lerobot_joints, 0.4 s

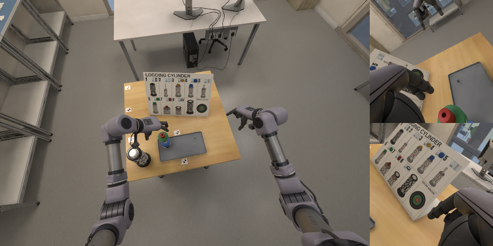R joints 3 28 106 43 -71 -4, 491 -341 1095, -4 18 -98, 96 26 1, 59, tips 15 -4 124, 25 97 127, 5 44 74, -11 40 66, -27 38 59. L joints 19 2 86 -143 91 113, 495 79 1106, 0 0 -100, -31 95 0, 95, tips 15 8 124, 25 -101 125, 5 -102 125, -11 -40 66, -27 -38 60. Torso joints 712. Base. Head -11 66. Camera 219 -12 1802, 40 -8 -91, -20 -98 0
{"right_j1.pos": 3.2, "right_j2.pos": 27.7, "right_j3.pos": 105.8, "right_j4.pos": 42.8, "right_j5.pos": -71.0, "right_j6.pos": -4.5, "right_grip.pos": 62, "right_thumb_x.pos": 15.0, "right_thumb_y.pos": -4.1, "right_thumb_z.pos": 124.2, "right_index_x.pos": 25.0, "right_index_y.pos": 96.6, "right_index_z.pos": 127.1, "right_middle_x.pos": 5.0, "right_middle_y.pos": 43.7, "right_middle_z.pos": 73.9, "right_ring_x.pos": -11.3, "right_ring_y.pos": 40.2, "right_ring_z.pos": 65.7, "right_little_x.pos": -27.1, "right_little_y.pos": 37.9, "right_little_z.pos": 59.4, "left_j1.pos": 18.7, "left_j2.pos": 1.7, "left_j3.pos": 85.8, "left_j4.pos": -143.4, "left_j5.pos": 91.1, "left_j6.pos": 113.1, "left_grip.pos": 99, "left_thumb_x.pos": 15.1, "left_thumb_y.pos": 8.4, "left_thumb_z.pos": 123.9, "left_index_x.pos": 25.5, "left_index_y.pos": -101.2, "left_index_z.pos": 125.4, "left_middle_x.pos": 5.0, "left_middle_y.pos": -101.6, "left_middle_z.pos": 125.2, "left_ring_x.pos": -11.3, "left_ring_y.pos": -40.1, "left_ring_z.pos": 66.0, "left_little_x.pos": -27.0, "left_little_y.pos": -37.6, "left_little_z.pos": 59.8, "t1.pos": 711.5, "forward.pos": 0.0, "left.pos": 0.0, "turn_left.pos": 0.0, "pan.pos": -11.4, "tilt.pos": 65.8}

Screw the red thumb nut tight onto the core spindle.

{"right_j1.pos": 5.3, "right_j2.pos": 21.5, "right_j3.pos": 101.5, "right_j4.pos": 50.5, "right_j5.pos": -71.3, "right_j6.pos": 0.5, "right_grip.pos": 48, "right_thumb_x.pos": 15.0, "right_thumb_y.pos": 0.3, "right_thumb_z.pos": 124.3, "right_index_x.pos": 24.8, "right_index_y.pos": 92.7, "right_index_z.pos": 125.3, "right_middle_x.pos": 5.0, "right_middle_y.pos": 43.7, "right_middle_z.pos": 74.9, "right_ring_x.pos": -11.3, "right_ring_y.pos": 40.2, "right_ring_z.pos": 66.7, "right_little_x.pos": -27.1, "right_little_y.pos": 36.9, "right_little_z.pos": 59.4, "left_j1.pos": 18.7, "left_j2.pos": 1.7, "left_j3.pos": 85.8, "left_j4.pos": -143.4, "left_j5.pos": 91.1, "left_j6.pos": 113.1, "left_grip.pos": 65, "left_thumb_x.pos": 15.3, "left_thumb_y.pos": -9.3, "left_thumb_z.pos": 124.4, "left_index_x.pos": 23.8, "left_index_y.pos": -84.3, "left_index_z.pos": 125.8, "left_middle_x.pos": 5.0, "left_middle_y.pos": -84.2, "left_middle_z.pos": 125.2, "left_ring_x.pos": -11.1, "left_ring_y.pos": -40.2, "left_ring_z.pos": 65.9, "left_little_x.pos": -26.8, "left_little_y.pos": -37.4, "left_little_z.pos": 59.6, "t1.pos": 711.6, "forward.pos": 0.0, "left.pos": 0.2, "turn_left.pos": 0.0, "pan.pos": -11.3, "tilt.pos": 65.8}
